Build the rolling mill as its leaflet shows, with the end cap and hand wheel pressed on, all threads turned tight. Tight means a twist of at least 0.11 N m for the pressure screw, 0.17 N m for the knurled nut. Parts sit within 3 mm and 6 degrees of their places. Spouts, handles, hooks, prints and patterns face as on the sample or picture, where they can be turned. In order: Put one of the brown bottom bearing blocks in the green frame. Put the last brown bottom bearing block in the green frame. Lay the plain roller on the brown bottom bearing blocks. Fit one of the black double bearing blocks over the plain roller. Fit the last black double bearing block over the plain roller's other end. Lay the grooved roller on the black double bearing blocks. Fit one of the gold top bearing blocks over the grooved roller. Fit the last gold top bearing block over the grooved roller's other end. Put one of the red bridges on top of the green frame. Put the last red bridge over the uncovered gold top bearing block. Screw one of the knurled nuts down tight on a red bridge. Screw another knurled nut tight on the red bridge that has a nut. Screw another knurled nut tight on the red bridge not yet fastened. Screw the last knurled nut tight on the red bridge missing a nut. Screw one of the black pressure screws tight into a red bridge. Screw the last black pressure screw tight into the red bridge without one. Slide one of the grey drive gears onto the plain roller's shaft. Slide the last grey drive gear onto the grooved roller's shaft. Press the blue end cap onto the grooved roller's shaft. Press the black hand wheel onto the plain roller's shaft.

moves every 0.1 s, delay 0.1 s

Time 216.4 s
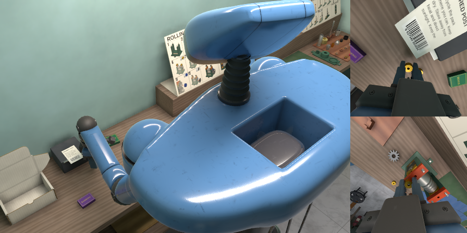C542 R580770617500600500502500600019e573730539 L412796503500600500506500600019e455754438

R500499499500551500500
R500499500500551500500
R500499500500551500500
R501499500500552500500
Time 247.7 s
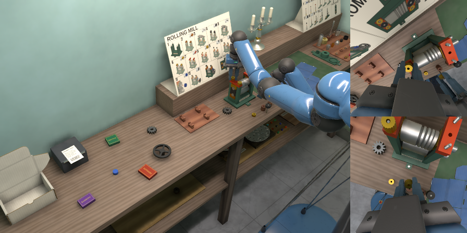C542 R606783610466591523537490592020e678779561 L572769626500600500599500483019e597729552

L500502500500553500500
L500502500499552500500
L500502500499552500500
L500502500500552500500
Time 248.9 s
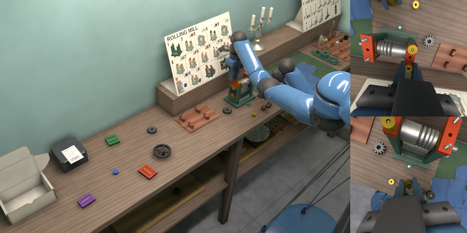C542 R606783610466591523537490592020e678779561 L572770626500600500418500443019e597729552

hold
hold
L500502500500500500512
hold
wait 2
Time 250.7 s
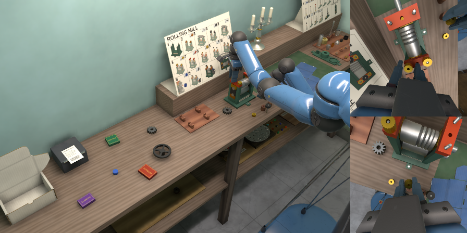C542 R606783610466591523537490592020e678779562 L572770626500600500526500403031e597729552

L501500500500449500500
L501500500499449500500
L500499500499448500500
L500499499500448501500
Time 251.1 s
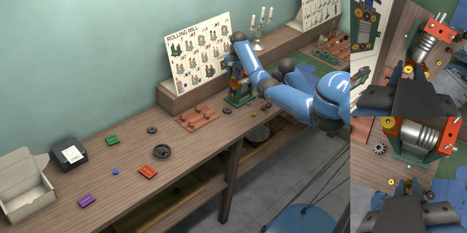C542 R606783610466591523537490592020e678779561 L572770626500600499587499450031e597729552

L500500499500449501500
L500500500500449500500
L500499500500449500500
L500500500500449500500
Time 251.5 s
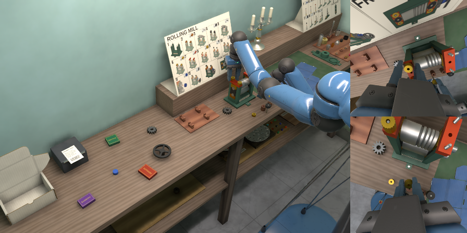C542 R606783610466591523537490592020e678779561 L572770626500600499596500527031e597729553

L500500500500449500500
L500499499500448500500
L501499499500448500500
L501500500500449501500
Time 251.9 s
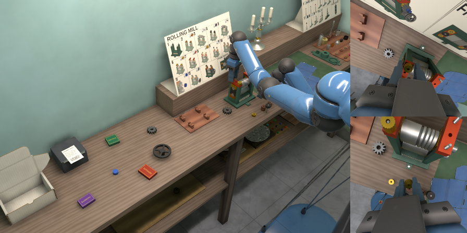C542 R606783610466591523537490592020e678779561 L572770626500600499549500587031e597729552

L500500500500449501500
L500500500500449500500
L500500500500449500500
L500499500500449500500
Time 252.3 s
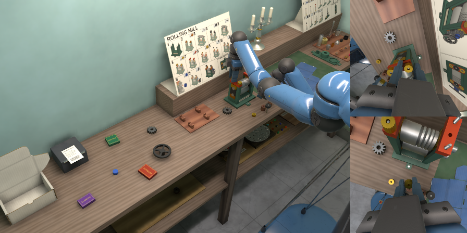C542 R606783610466591523537490592020e678779561 L572770626500600499473501596031e597729552

L500499500500449500500
L500500499500448501500
L500500499500448501500
L501500500500449500500
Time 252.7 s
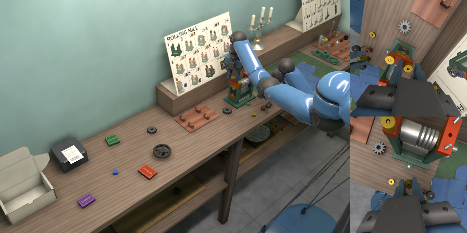C542 R606783610466591523537490592020e678779561 L572770626500600499412500548031e597729553

L500499500500453500500
L500499500500471500500
L500499500500490500500
hold
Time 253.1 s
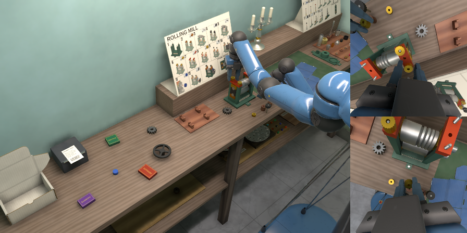C542 R606783610466591523537490592020e678779562 L572770626500600499401500486031e597728553

hold
L500500500500500501469
hold
hold
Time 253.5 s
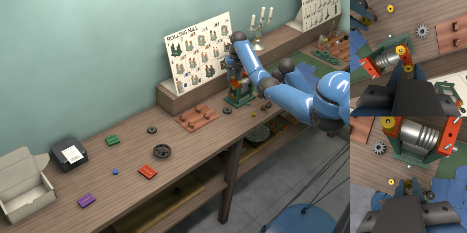C542 R606783610466591523537490592020e678779561 L572770626500600499401500484030e597728553

hold
hold
hold
L501500499500512500500
L501500499500533499500
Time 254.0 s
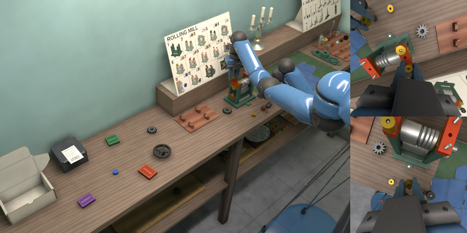C542 R606783610466591523537490592020e678779561 L572770626500600499401499487020e597728553

L500500499500547499500
L500500499500551499500
L500500499500551499500
L500500499500551499500
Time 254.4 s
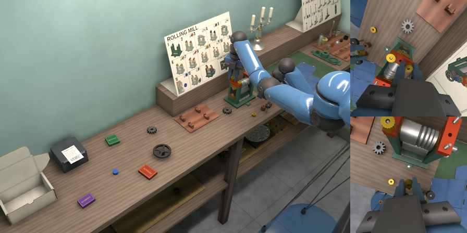C542 R606783610466591523537490592020e678779562 L572770626500600500416500554020e597729553

L500500499500551499500
L500500500500551499500
L500500500500552499500
L500499500500552500500
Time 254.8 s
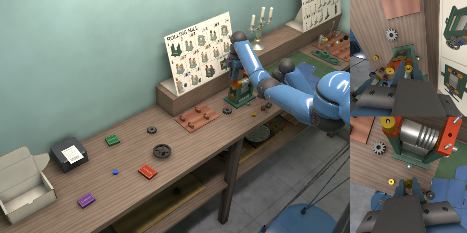C542 R606783610466591523537490592020e678779562 L572770626500600500479500598020e597729552

L500499500499551500500
L500499500499551500500
L500499500500552500500
L500499500500552500500
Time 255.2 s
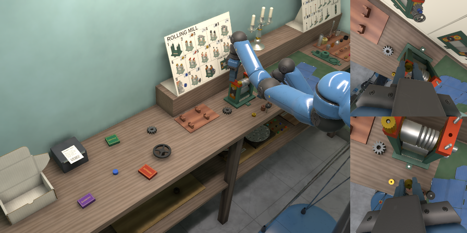C542 R606783610466591523537490592020e678779561 L572770626500600500555500584020e597729552

L500499500500551500500
L500499500500551500500
L500499500500551500500
L500499500500551500500
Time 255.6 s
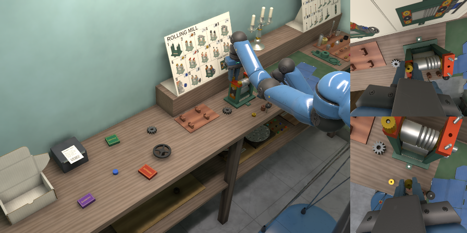C542 R606783610466591523537490592020e678779562 L572770626500600500598500520020e597729552

L500499501500552500500
L500499501500552500500
L500499500500551500500
L501499500500551500500
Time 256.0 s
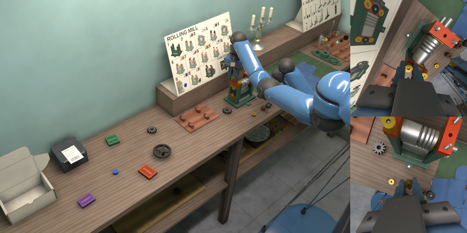C542 R606783610466591523537490592020e678779562 L572770626500600500583500444020e597729552

L501499500499552500500
L501499500499552500500
L501499500500551500500
L501499500500551499500
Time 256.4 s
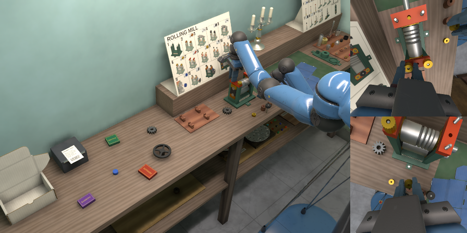C542 R606783610467591523537490592020e678779562 L572770626500600500519500402020e597729552

L501499500499552499500
L501499500500551500500
L501499500500551500500
L501499500500552500500
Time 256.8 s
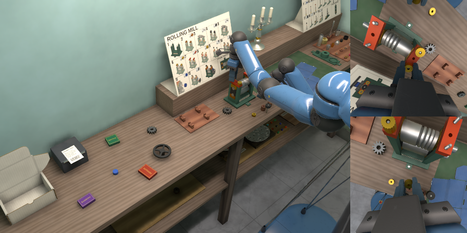C542 R606783610467591523537490592020e678779562 L572770626500600500444500417020e597729552

L501499499500540500500
L501499499500518500500
hold
hold
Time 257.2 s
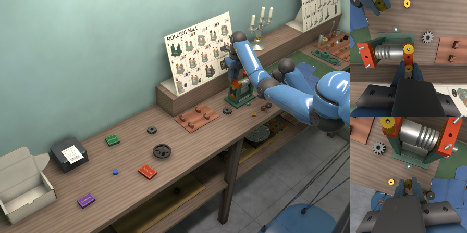C542 R606783611467591523537490592020e678779562 L572770626500600500413500451020e597729552

L501499499500500500510
hold
hold
hold
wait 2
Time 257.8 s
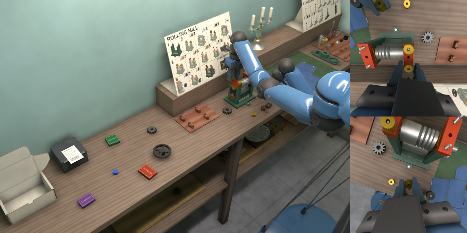C542 R606783610467591523537490592020e678779562 L572770626500600500413500451030e597729552

L500500500500496500500
L499500500500478500500
L500499500500459500500
L500499500500451500500
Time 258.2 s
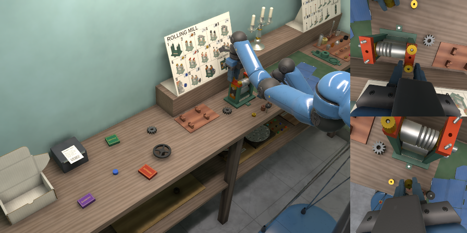C542 R606783610466591523537490592020e678779561 L572770626500600500427500432030e597729552

L500499500500449500500
L500500500500448500500
L500500500500449500500
L500500499500449500500
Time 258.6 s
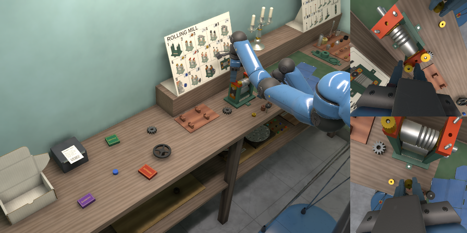C542 R606783610466591523537490592020e678779562 L572770626500600500496500400030e597729552

L500499499500448500500
L500499500500449500500
L500499500500449500500
L501500500500449500500
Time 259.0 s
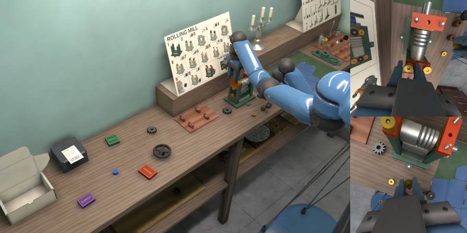C542 R606783610466591523537490592020e678779562 L572770626500600500568500427030e597729552

L501500500499448500500
L500500500499448500500
L500499500500449501500
L500500499500449501500
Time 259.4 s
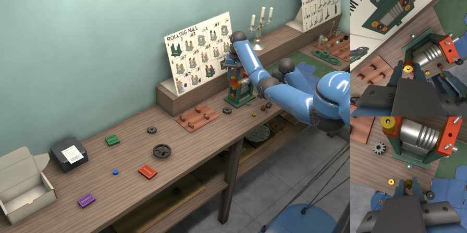C542 R606783610466591523537490592020e678779561 L572770626500600499600500497030e597728553

L500500499500449500500
L500499500500449500500
L500499500500449500500
L500500500500449500500
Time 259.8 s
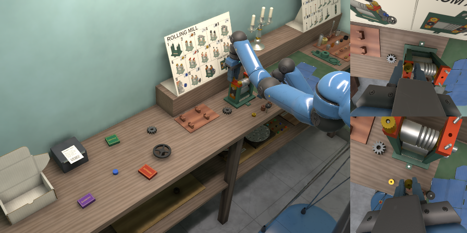C542 R606783610466591523537490592020e678779562 L572770626500600499573501569030e597728553

L500500499500449500500
L501499499500449501500
L501500500500448501500
L500500500501448500500
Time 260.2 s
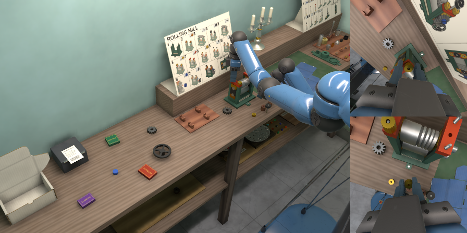C542 R606783610466591523537490592020e678779562 L572770626500600499503501600030e597729552

L500499500501449500500
L500499500500449500500
L500499500500449500500
L500500500500449500500
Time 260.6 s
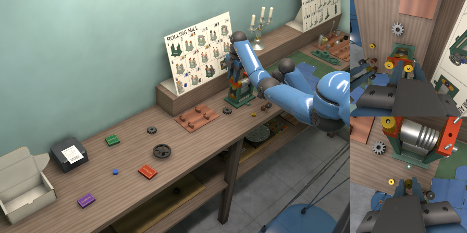C542 R606783610466591523537490592020e678779562 L572770626500600500431500572030e597729552

L500500500500449500500
L500499500500448501500
L500499499500452501500
L501500499500471500500
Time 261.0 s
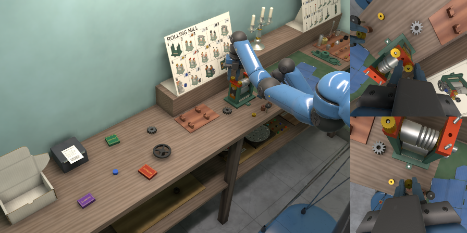C542 R606783610466591523537490592020e678779562 L572770626500600500400500502030e597729552

L500500500500490500500
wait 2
L501500500500500500469
hold
L500499499
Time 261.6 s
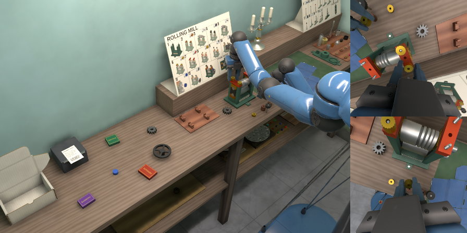C542 R606783610466591523537490592020e678779561 L572770626500600500401500485030e597729552

hold
hold
hold
L500500500500504500500
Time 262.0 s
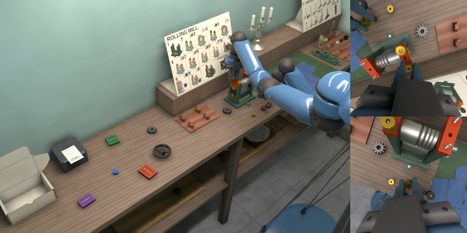C542 R606783610466591523537490592020e678779562 L572770626500600500401500485019e597729552

L500500500500522500500
L500500500500541500500
L500500500500550499500
L500500500500552499500
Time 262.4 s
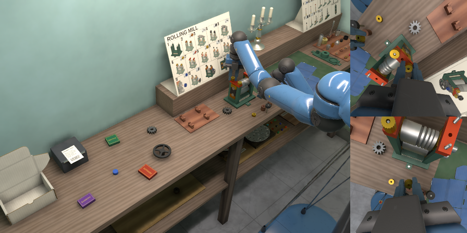C542 R606783610466591523537490592020e678779561 L572770626500600500404500527019e597729552

L500500500500551500500
L500500500500551500500
L501500500500552499500
L501500500500551499500
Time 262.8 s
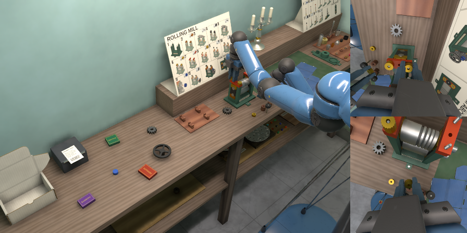C542 R606783610466591523537490592020e678779561 L572770626500600500452500588019e597729552

L500500500500551500500
L500500500500552500500
L500500500499551500500
L500500500499551500500
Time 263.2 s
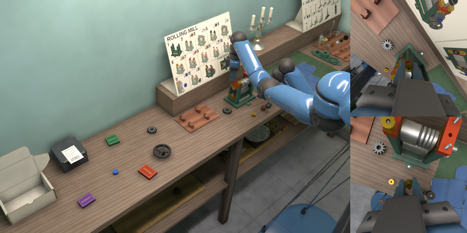C542 R606783610466591523537490592020e678779562 L572770626500600500528500596019e597729552

L501500500500552500500
L501500500500552500500
L500500500499551500500
L500500500499551500500
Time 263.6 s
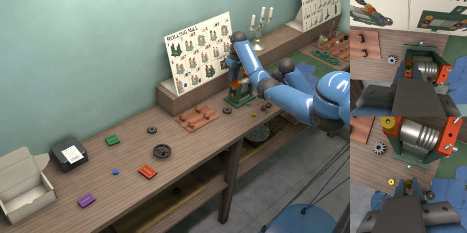C542 R606783610467591523537490592020e678779561 L572770626500600500588500547019e597729552

L500499500500551500500
L500499500500551500500
L500499500500551500500
L500499500500552499500
